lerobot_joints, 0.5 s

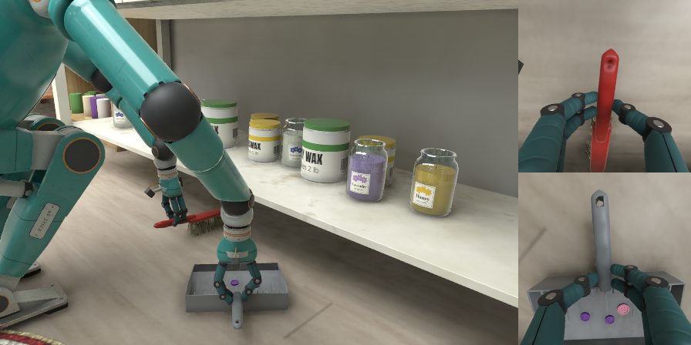R joints 38 63 -34 81 53 -49 -113, 375 -454 60, -4 -4 -100, -75 66 0, 16, tips 0 -17 145, 12 16 147, -12 16 147. L joints 100 18 -102 61 57 -50 -6, 486 -35 72, 8 -4 -100, 5 100 -3, 16, tips 0 17 145, 12 -16 146, -12 -16 145. Torso joints 25. Camera -159 -1048 628, 67 67 -32, 71 -71 2
{"right_j1.pos": 37.9, "right_j2.pos": 63.4, "right_j3.pos": -34.4, "right_j4.pos": 81.0, "right_j5.pos": 52.5, "right_j6.pos": -48.9, "right_j7.pos": -113.4, "right_grip.pos": 13, "right_thumb_x.pos": 0.0, "right_thumb_y.pos": -17.3, "right_thumb_z.pos": 145.5, "right_index_x.pos": 11.5, "right_index_y.pos": 16.1, "right_index_z.pos": 146.7, "right_middle_x.pos": -11.5, "right_middle_y.pos": 16.2, "right_middle_z.pos": 146.7, "left_j1.pos": 99.7, "left_j2.pos": 17.8, "left_j3.pos": -101.8, "left_j4.pos": 61.3, "left_j5.pos": 56.8, "left_j6.pos": -49.9, "left_j7.pos": -6.0, "left_grip.pos": 13, "left_thumb_x.pos": 0.0, "left_thumb_y.pos": 17.4, "left_thumb_z.pos": 145.4, "left_index_x.pos": 11.5, "left_index_y.pos": -15.8, "left_index_z.pos": 146.3, "left_middle_x.pos": -11.5, "left_middle_y.pos": -16.4, "left_middle_z.pos": 145.3, "t1.pos": 24.7}

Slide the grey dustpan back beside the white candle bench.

{"right_j1.pos": 44.3, "right_j2.pos": 64.6, "right_j3.pos": -37.1, "right_j4.pos": 66.7, "right_j5.pos": 64.6, "right_j6.pos": -45.0, "right_j7.pos": -141.4, "right_grip.pos": 1, "right_thumb_x.pos": 0.0, "right_thumb_y.pos": -4.3, "right_thumb_z.pos": 140.5, "right_index_x.pos": 11.5, "right_index_y.pos": 5.2, "right_index_z.pos": 142.8, "right_middle_x.pos": -11.5, "right_middle_y.pos": 5.2, "right_middle_z.pos": 142.8, "left_j1.pos": 95.8, "left_j2.pos": 22.5, "left_j3.pos": -95.6, "left_j4.pos": 65.9, "left_j5.pos": 53.3, "left_j6.pos": -54.9, "left_j7.pos": 27.8, "left_grip.pos": 1, "left_thumb_x.pos": 0.0, "left_thumb_y.pos": -1.2, "left_thumb_z.pos": 137.3, "left_index_x.pos": 11.5, "left_index_y.pos": -3.3, "left_index_z.pos": 141.2, "left_middle_x.pos": -11.5, "left_middle_y.pos": -2.1, "left_middle_z.pos": 140.6, "t1.pos": 25.4}
